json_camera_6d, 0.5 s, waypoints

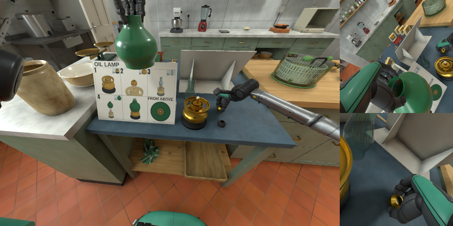R 287 -27 647, 1 71 70, 4 -70 71, 31, tips 15 23 124, 21 69 125, 4 70 125, -12 65 122, -28 67 109. L -112 -284 337, 2 72 69, -53 60 -60, 47, tips 16 -17 124, 21 -79 125, 4 -80 125, -12 -72 122, -27 -75 109. Base. Head 5 37. Camera 460, -1 -72 -69
{"right": {"position": [0.287, -0.027, 0.647], "rotation": [-0.999, -0.016, 0.034, 0.036, -0.699, 0.714], "gripper": 0.031, "thumb": [0.015, 0.023, 0.124], "index": [0.021, 0.069, 0.125], "middle": [0.004, 0.070, 0.125], "ring": [-0.012, 0.065, 0.122], "little": [-0.028, 0.067, 0.109]}, "left": {"position": [-0.112, -0.284, 0.337], "rotation": [0.848, 0.355, -0.394, -0.530, 0.596, -0.603], "gripper": 0.047, "thumb": [0.016, -0.017, 0.124], "index": [0.021, -0.079, 0.125], "middle": [0.004, -0.080, 0.125], "ring": [-0.012, -0.072, 0.122], "little": [-0.027, -0.075, 0.109]}, "base": [0.000, 0.000, 0.000], "head": [0.090, 0.642]}

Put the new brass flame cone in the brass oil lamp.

{"right": {"position": [0.252, -0.088, 0.568], "rotation": [-1.000, -0.001, 0.017, 0.013, -0.700, 0.714], "gripper": 0.016, "thumb": [0.016, 0.037, 0.121], "index": [0.021, 0.061, 0.123], "middle": [0.005, 0.064, 0.123], "ring": [-0.012, 0.065, 0.122], "little": [-0.027, 0.068, 0.109]}, "left": {"position": [-0.112, -0.285, 0.335], "rotation": [0.848, 0.356, -0.394, -0.530, 0.597, -0.602], "gripper": 0.032, "thumb": [0.017, -0.058, 0.110], "index": [0.020, -0.054, 0.120], "middle": [0.005, -0.064, 0.121], "ring": [-0.012, -0.071, 0.122], "little": [-0.027, -0.075, 0.109]}, "base": [0.000, 0.000, 0.000], "head": [0.090, 0.642]}
